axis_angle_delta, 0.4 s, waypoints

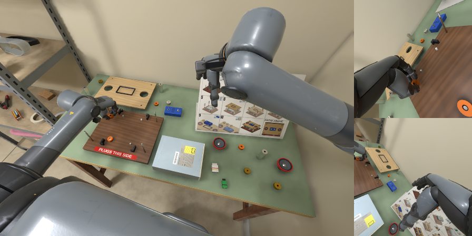R 486 57 1168, 0 -1 -100, 86 51 -1, 96, tips 17 -13 122, 29 106 123, 6 107 125, -18 107 121. L 453 482 894, 2 15 -99, -98 18 1, 14, tips 17 -30 123, 25 -60 124, 6 -61 125, -14 -42 57. Base. Camera 120 25 1493, 57 20 -80, 34 -94 0

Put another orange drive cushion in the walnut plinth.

right position: 0.0 0.0 0.0; thumb: 0.0 0.0 0.0; index: 0.0 0.0 0.0; middle: 0.0 0.0 0.0; ring: 0.0 0.0 0.0
left position: 3.0 -3.0 -0.2; rotation: -0.14 0.03 -0.99 2.2; gripper: 0.0; thumb: 0.1 -1.3 -0.4; index: 0.0 0.6 -0.2; middle: 0.0 0.8 -0.3; ring: 0.0 0.1 0.0
